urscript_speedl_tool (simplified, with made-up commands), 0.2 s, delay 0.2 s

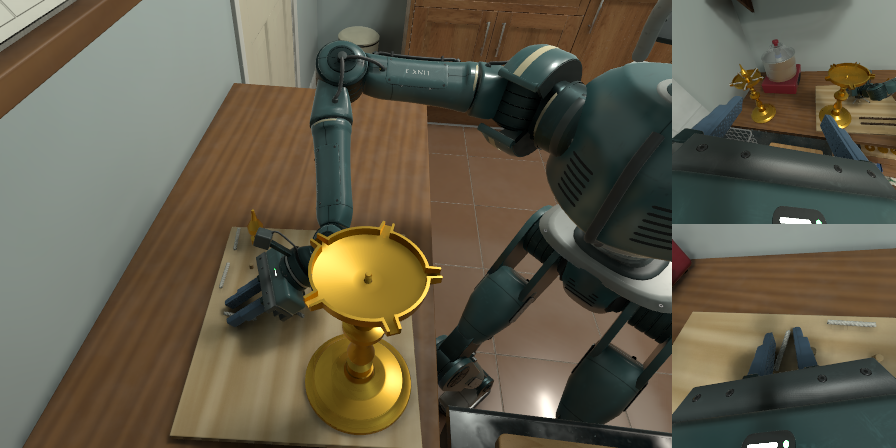R -160 639 437, -80 56 -20, -25 -1 97, 26. L 336 248 147, -91 37 -16, -2 37 93, 110. Base. Camera 667, 1 70 71, 100 -1 0

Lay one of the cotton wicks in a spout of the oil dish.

right: speedl(in_tool([0.001, -0.001, 0.000, -0.02, 0.00, 0.01]), a=5)
right: rq_move(234)
left: speedl(in_tool([0.000, 0.000, 0.000, 0.00, 0.00, 0.00]), a=5)
left: rq_move(0)
set_base([0.000, 0.000, 0.00])
